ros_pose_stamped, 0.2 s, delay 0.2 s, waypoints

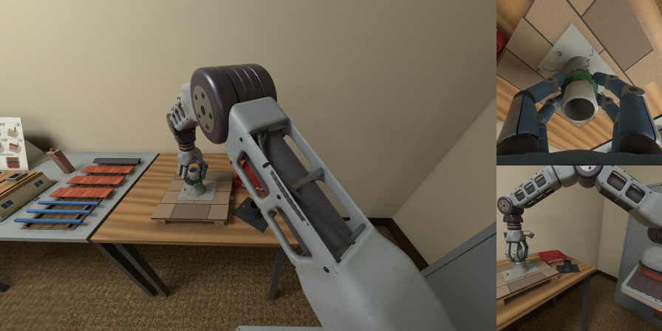R 842 432 930, 0 0 -100, -72 69 0, 37, tips 20 -26 146, 18 27 146, -18 27 146, -18 -27 146. Base. Camera 295 191 1406, 80 1 -60, 1 -100 0
pose: {position: {x: 0.8419, y: 0.4320, z: 0.9300}, orientation: {x: -0.393, y: 0.920, z: 0.001, w: 0.002}}
gripper: {position: 0.0375}
thumb: {thumb_x: 0.0197, thumb_y: -0.0261, thumb_z: 0.1459}
index: {index_x: 0.0184, index_y: 0.0274, index_z: 0.1462}
middle: {middle_x: -0.0184, middle_y: 0.0268, middle_z: 0.1461}
ring: {ring_x: -0.0184, ring_y: -0.0268, ring_z: 0.1462}
base: {forward: 0.0000, left: 0.0000, turn_left: 0.000}

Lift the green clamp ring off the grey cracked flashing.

pose: {position: {x: 0.8419, y: 0.4321, z: 0.9353}, orientation: {x: -0.749, y: 0.662, z: 0.000, w: 0.000}}
gripper: {position: 0.0231}
thumb: {thumb_x: 0.0188, thumb_y: 0.0066, thumb_z: 0.1310}
index: {index_x: 0.0184, index_y: -0.0193, index_z: 0.1209}
middle: {middle_x: -0.0184, middle_y: -0.0184, middle_z: 0.1218}
ring: {ring_x: -0.0184, ring_y: 0.0193, ring_z: 0.1209}
base: {forward: -0.0004, left: 0.0000, turn_left: 0.000}
